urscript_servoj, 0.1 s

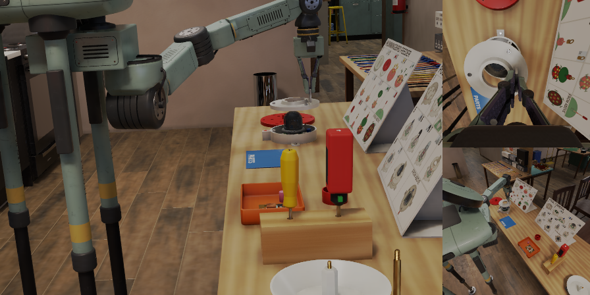R joints -77 103 81 58 83 105 107, 657 470 960, 0 -1 -100, 100 1 0, 4. Torso joints 603. Base. Camera 490 -1420 1291, -5 96 -26, 100 4 -6
servoj([-1.3505, 1.8043, 1.4132, 1.0085, 1.4434, 1.8245, 1.8695])
rq_move(246)
set_torso([0.603])
set_base([0.000, 0.000, 0.0000])

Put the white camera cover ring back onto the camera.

servoj([-1.3716, 1.7610, 1.4406, 1.0225, 1.4768, 1.7727, 1.8912])
rq_move(255)
